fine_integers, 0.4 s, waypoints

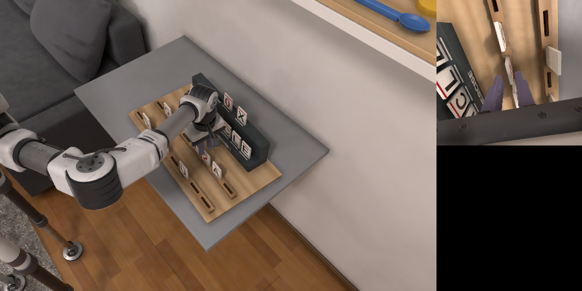R 731 -173 106, 0 0 -100, -100 -4 0, 21. Base. Camera 422 -733 987, 32 50 -81, 84 -54 0
73125,-17271,10617,22685,-21724,26,2076,0,0,0

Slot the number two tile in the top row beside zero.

73121,-17302,8025,22691,-21708,47,2076,8,-13,0
